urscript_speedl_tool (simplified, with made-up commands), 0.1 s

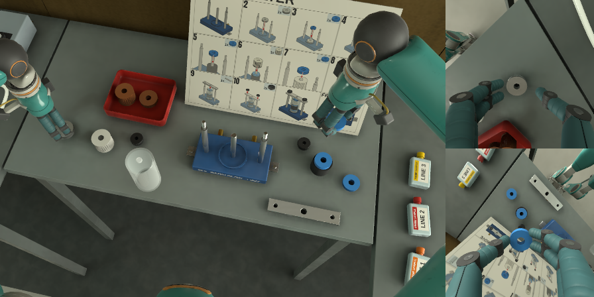R 219 706 377, 0 100 0, -83 0 -55, 30, tips 0 -24 145, 12 22 146, -12 23 146. L -384 852 450, -1 100 1, -61 -1 79, 52, tips 0 35 146, 12 -34 146, -12 -34 146. Base. Camera 905, 0 91 41, 100 0 0

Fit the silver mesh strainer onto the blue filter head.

right: speedl(in_tool([0.000, 0.000, 0.000, 0.00, 0.00, 0.00]), a=5)
right: rq_move(226)
right: set_thumb([0.000, 0.000, 0.000])
right: set_index([0.000, 0.000, 0.000])
right: set_middle([0.000, 0.000, 0.000])
left: speedl(in_tool([-0.022, -0.019, 0.021, 0.04, 0.03, 0.00]), a=5)
left: rq_move(149)
left: set_thumb([0.000, 0.000, 0.000])
left: set_index([0.000, 0.000, 0.000])
left: set_middle([0.000, 0.000, 0.000])
set_base([0.000, 0.000, 0.00])
